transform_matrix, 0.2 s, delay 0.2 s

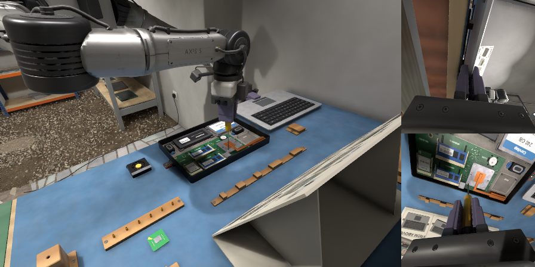R 579 -169 136, 0 0 -100, 19 98 0, 16. L 639 231 12, 75 -66 0, 0 0 100, 5. Base. Camera 659 -672 406, -26 80 -54, 96 26 -7
right matrix: -0.982 0.188 -0.004 0.579 0.189 0.982 -0.003 -0.169 0.003 -0.003 -1.000 0.136; gripper: 0.016
left matrix: 0.658 0.001 0.753 0.639 0.753 -0.002 -0.658 0.231 0.001 1.000 -0.002 0.012; gripper: 0.005
base: 0.000 0.000 0.000

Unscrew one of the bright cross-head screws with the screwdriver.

right matrix: -0.968 -0.252 0.004 0.580 -0.252 0.968 0.001 -0.171 -0.005 0.000 -1.000 0.133; gripper: 0.000
left matrix: 0.658 -0.003 0.753 0.639 0.753 -0.002 -0.658 0.231 0.003 1.000 0.001 0.012; gripper: 0.000
